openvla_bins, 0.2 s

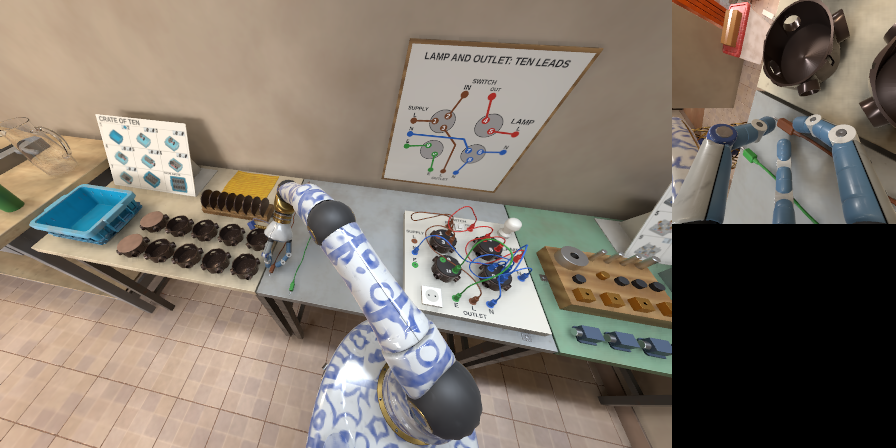R -220 131 772, -27 94 21, 32 -11 94, 24, tips 0 -20 146, 17 10 147, -17 10 147. Base. Head 12 52. Camera 717, 0 -62 -78

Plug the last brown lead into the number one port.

127 137 131 128 128 128 43 128 128 128 128 128 128 128 128 128 128 128 128 128 128
